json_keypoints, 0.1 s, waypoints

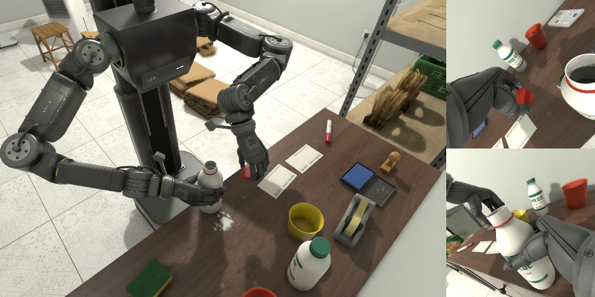R 509 -129 910, -2 93 -38, 100 2 0, 65, tips 14 0 106, 17 80 107, 3 76 106, -11 77 102, -24 78 91. L 570 -51 951, 0 0 -100, -98 19 0, 32, tips 13 -18 104, 17 -63 105, 2 -62 105, -10 -57 102, -23 -59 92. Camera 862 -411 1536, -50 46 -73, 67 74 1
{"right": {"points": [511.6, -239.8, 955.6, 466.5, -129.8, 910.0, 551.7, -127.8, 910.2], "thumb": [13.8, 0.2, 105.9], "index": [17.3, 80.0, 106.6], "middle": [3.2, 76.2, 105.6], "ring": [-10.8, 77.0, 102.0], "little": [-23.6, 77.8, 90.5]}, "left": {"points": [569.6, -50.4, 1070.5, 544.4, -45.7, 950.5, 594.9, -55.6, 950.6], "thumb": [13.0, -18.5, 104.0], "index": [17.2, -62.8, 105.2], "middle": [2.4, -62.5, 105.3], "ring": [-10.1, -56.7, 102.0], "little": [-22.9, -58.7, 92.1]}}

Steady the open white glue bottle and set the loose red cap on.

{"right": {"points": [510.0, -239.7, 954.8, 473.7, -128.8, 909.6, 544.4, -128.2, 909.6], "thumb": [12.1, 29.2, 106.0], "index": [17.5, 69.3, 108.2], "middle": [3.4, 63.5, 104.4], "ring": [-10.2, 68.5, 102.0]}, "left": {"points": [554.8, -73.1, 1133.5, 535.4, -74.8, 1013.6, 573.1, -72.2, 1013.4], "thumb": [15.5, -47.5, 93.5], "index": [17.0, -45.5, 101.0], "middle": [3.3, -51.6, 102.3], "ring": [-10.1, -57.1, 102.1], "little": [-22.8, -59.3, 92.1]}}
